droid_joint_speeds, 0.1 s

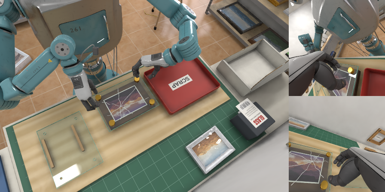R joints 67 31 -62 135 38 -115 106, 428 -101 120, 4 25 -97, 91 -41 -7, 40, tips 15 20 124, 24 74 125, 7 75 125. L joints 62 37 -45 97 109 -92 -75, 429 122 120, 2 -26 -97, 57 79 -20, 40, tips 16 -20 124, 24 -74 125, 6 -75 125. Torso joints 288. Base. Camera 770 -130 768, -35 28 -89, 51 86 6

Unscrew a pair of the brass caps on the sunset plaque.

[0.98, -0.19, -1.11, -0.19, 0.68, 0.03, 1.12, 0.56, 0.000, 0.000, 0.000, -0.002, 0.010, -0.002, 0.000, 0.000, 0.000, 0.64, -0.41, -0.84, -0.49, 0.14, -0.68, -1.05, 0.56, 0.000, 0.000, 0.000, -0.002, -0.010, -0.002, 0.000, 0.000, 0.000, 0.004, 0.000, 0.000, 0.00]
